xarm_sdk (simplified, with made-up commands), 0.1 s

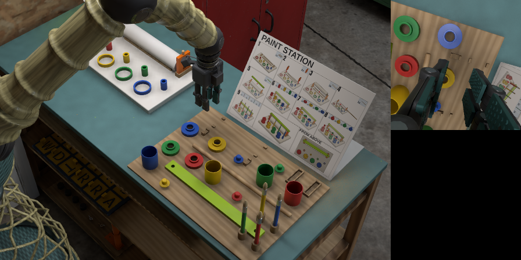R 707 -317 166, 1 0 -100, 100 8 1, 32. Base. Camera -153 -1259 1407, 44 51 -73, 76 -65 0
arm.set_servo_cartesian([706.8, -317.2, 165.8, 179.5, 0.0, 94.7])
arm.set_gripper_position(243)
base.move(0.0, 0.0, 0.0)

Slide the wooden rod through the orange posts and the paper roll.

arm.set_servo_cartesian([693.2, -371.9, 165.4, 179.8, 0.4, 94.6])
